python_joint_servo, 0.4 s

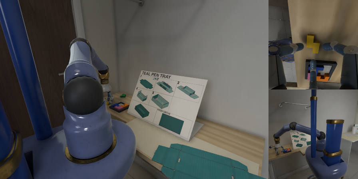R joints -75 63 -28 67 30 57 59, 350 516 25, 0 0 -100, 97 -25 0, 55, tips 0 -36 138, 30 18 137, -31 18 137. Torso joints 492. Base. Camera -40 -386 439, 55 77 -32, 80 -59 -3
arm.servo_j([-1.316, 1.102, -0.490, 1.163, 0.523, 0.993, 1.026])
arm.gripper.move(0.055)
arm.move_thumb(0.000, -0.036, 0.138)
arm.move_index(0.030, 0.018, 0.137)
arm.move_middle(-0.031, 0.018, 0.137)
torso.move(0.492)
base.move(0.000, 0.000, 0.000)

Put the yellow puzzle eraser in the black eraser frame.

arm.servo_j([-1.306, 1.128, -0.473, 1.154, 0.520, 0.967, 1.035])
arm.gripper.move(0.045)
arm.move_thumb(0.000, -0.033, 0.134)
arm.move_index(0.024, 0.014, 0.132)
arm.move_middle(-0.024, 0.014, 0.133)
